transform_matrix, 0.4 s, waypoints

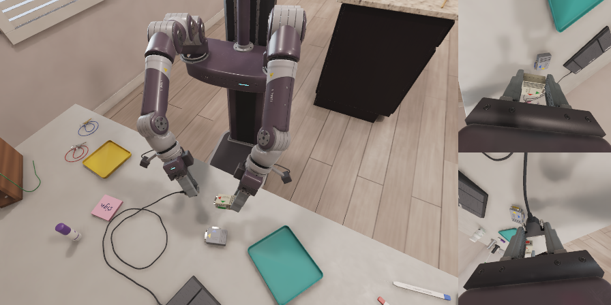R 640 68 114, 22 46 -86, -80 -41 -43, 38. L 635 213 113, 45 -28 -85, 89 15 43, 44. Camera 924 326 750, -56 -25 -79, -35 94 -5
right matrix: 0.552 -0.804 0.220 0.640 -0.787 -0.415 0.457 0.068 -0.276 -0.425 -0.862 0.114; gripper: 0.038
left matrix: -0.003 0.892 0.452 0.635 0.949 0.145 -0.280 0.213 -0.315 0.428 -0.847 0.113; gripper: 0.044

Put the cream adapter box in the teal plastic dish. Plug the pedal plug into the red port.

right matrix: 0.534 -0.710 0.459 0.690 -0.809 -0.270 0.522 0.092 -0.247 -0.650 -0.718 0.136; gripper: 0.029
left matrix: -0.067 0.725 0.686 0.653 0.956 0.243 -0.164 0.216 -0.286 0.644 -0.709 0.133; gripper: 0.034
